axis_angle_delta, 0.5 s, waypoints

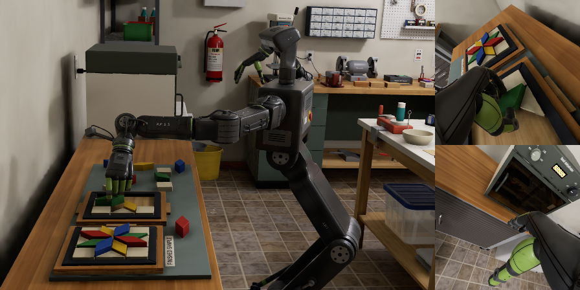R 249 -320 261, -1 0 -100, 97 26 -1, 96, tips 15 -12 123, 21 106 124, 4 106 125, -13 107 122, -28 104 102. L 357 778 51, 10 7 -99, 39 -92 -2, 18, tips 17 -24 107, 17 -69 108, 6 -44 67, -10 -41 59, -22 -41 54. Base. Camera -382 2106 615, 29 -92 -25, -95 -31 4

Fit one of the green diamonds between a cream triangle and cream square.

right position: 0.0 0.0 0.0; rotation: 0.81 -0.59 -0.02 0.1; thumb: 0.0 0.0 0.0
left position: 0.2 0.2 -1.3; rotation: -0.68 -0.55 -0.49 0.1; gripper: 0.2; thumb: 0.0 -0.2 -0.1; index: 0.0 0.3 -0.1; middle: 0.0 0.0 0.0; ring: 0.0 0.0 0.0; little: 0.0 0.0 0.0
